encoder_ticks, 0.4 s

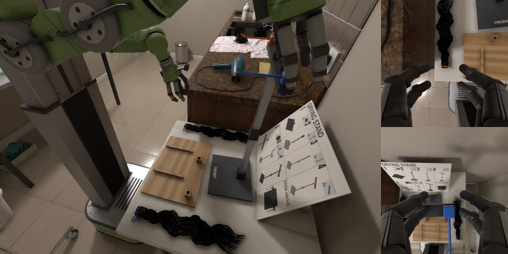R joints -8 25 70 34 128 132 -135, 674 -128 520, 41 0 -91, 4 -100 2, 56, tips 19 -36 147, 18 36 146, -18 36 145, -18 -41 146. L joints -3 -68 58 106 146 91 -116, 329 214 220, 35 9 -93, -1 -99 -10, 52, tips 19 34 147, 18 -34 146, -18 -34 146, -18 34 146. Torso joints 825. Base. Camera 574 -477 650, -21 73 -65, 96 28 0
1956,2328,2849,2430,3505,3554,515,56,19,-36,147,18,36,146,-18,36,145,-18,-41,146,2019,1278,2711,3255,3714,3085,734,52,19,34,147,18,-34,146,-18,-34,146,-18,34,146,825,0,0,2048

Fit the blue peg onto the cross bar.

1984,2295,2936,2416,3472,3616,446,54,19,-35,147,18,35,146,-18,35,147,-18,-36,146,2027,1347,2666,3180,3733,3018,751,37,19,24,145,18,-20,143,-18,-20,143,-18,20,143,825,0,0,2048
